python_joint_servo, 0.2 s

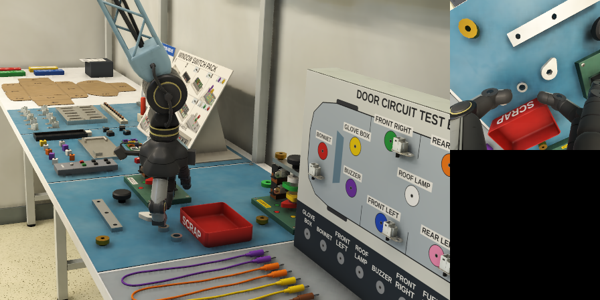R joints 27 26 11 127 2 26 -71, 561 -124 37, 6 9 -99, 61 79 11, 44, tips 0 -35 158, 30 124 157, 0 32 160, -30 125 157. Torso joints 450. Base. Camera -37 -1268 564, 52 80 -28, 84 -54 4
arm.servo_j([0.464, 0.452, 0.194, 2.212, 0.041, 0.454, -1.242])
arm.gripper.move(0.044)
arm.move_thumb(0.000, -0.035, 0.158)
arm.move_index(0.030, 0.124, 0.157)
arm.move_middle(0.000, 0.032, 0.160)
arm.move_ring(-0.030, 0.125, 0.157)
torso.move(0.450)
base.move(0.000, 0.000, 0.000)

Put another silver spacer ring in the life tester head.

arm.servo_j([0.463, 0.467, 0.192, 2.214, 0.038, 0.437, -1.242])
arm.gripper.move(0.038)
arm.move_thumb(0.000, -0.029, 0.158)
arm.move_middle(0.000, 0.029, 0.160)
